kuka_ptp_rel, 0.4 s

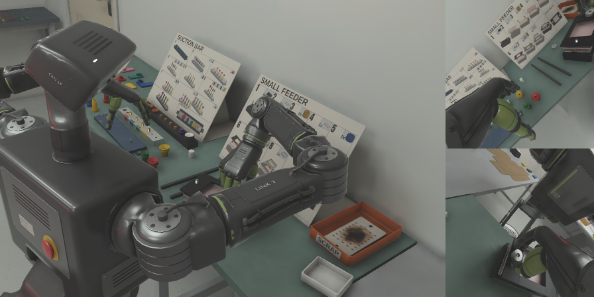R joints 98 22 -96 83 131 -105 -117, 397 -86 910, -1 1 -100, -100 -1 1, 23, tips 15 27 124, 24 65 125, 7 66 126, -10 40 66, -21 39 60. L joints 98 91 -80 126 94 -69 11, 380 329 966, 0 0 -100, -90 43 0, 96, tips 15 9 124, 21 -103 125, 4 -102 125, -12 -103 122, -28 -102 104. Torso joints 320. Base. Camera -315 -624 1563, 66 56 -50, 67 -74 5

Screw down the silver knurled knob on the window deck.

R: PTP_REL {A1 1.24, A2 6.70, A3 -1.50, A4 4.22, A5 4.20, A6 12.26, A7 16.86}
R: GRIP(5.1)
R: SET_thumb({thumb_x 2.6, thumb_y 18.7, thumb_z -7.4})
R: SET_index({index_x -1.8, index_y -7.2, index_z -3.0})
R: SET_middle({middle_x -1.0, middle_y -11.5, middle_z -4.4})
R: SET_ring({ring_x 0.0, ring_y 0.0, ring_z -2.4})
R: SET_little({little_x 0.7, little_y 0.1, little_z -3.2})
L: PTP_REL {A1 0.14, A2 0.00, A3 0.14, A4 0.00, A5 0.14, A6 -0.21, A7 0.02}
L: GRIP(95.9)
SET_torso({t1 -1.1})
